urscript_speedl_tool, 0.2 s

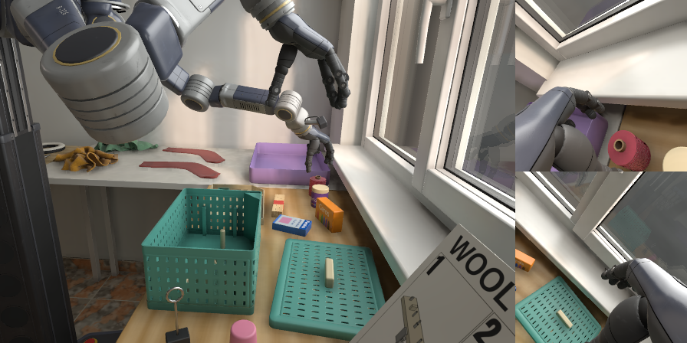R 82 53 583, 0 100 0, 99 0 15, 96, tips 15 -12 123, 21 106 124, 4 106 125, -13 107 122, -28 104 102. L 205 295 1014, 9 99 8, -78 12 -62, 79, tips 15 0 124, 24 -94 125, 6 -94 125, -10 -41 66, -22 -39 60. Base. Camera 403, 1 30 95, 100 -2 0

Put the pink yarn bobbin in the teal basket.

speedl(in_tool([0.000, -0.002, -0.001, 0.00, 0.00, 0.00]), a=5) # right
rq_move(0) # right
set_thumb([0.000, 0.000, 0.000]) # right
set_index([0.000, 0.000, 0.000]) # right
set_middle([0.000, 0.000, 0.000]) # right
set_ring([0.000, 0.000, 0.000]) # right
set_little([0.000, 0.000, 0.000]) # right
speedl(in_tool([0.005, -0.001, 0.014, 0.00, 0.00, 0.00]), a=5) # left
rq_move(44) # left
set_thumb([0.000, 0.000, 0.000]) # left
set_index([0.000, 0.000, 0.000]) # left
set_middle([0.000, 0.000, 0.000]) # left
set_ring([0.000, 0.000, 0.000]) # left
set_little([0.000, 0.000, 0.000]) # left
set_base([0.000, 0.000, 0.00])
